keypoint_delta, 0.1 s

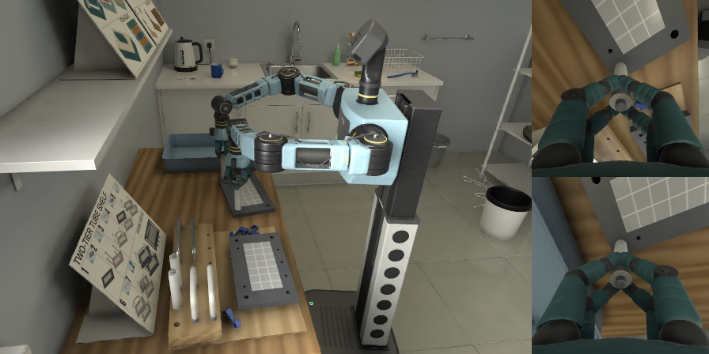R -165 720 1457, 0 100 1, -4 1 -100, 0, tips 19 -4 130, 19 5 131, -19 5 130, -19 -4 130. L -88 720 1218, 0 100 0, 97 0 -26, 0, tips 19 3 130, 19 -6 131, -19 -5 130, -19 5 130. Base. Camera 859, 1 49 87, 100 -2 0

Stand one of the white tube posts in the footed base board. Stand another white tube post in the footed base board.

R500501500513499499485499501t500503497i500490493m500491493r500509493 L500500500493501490506501510t500498497i500511493m500509494r500491494 B500500500
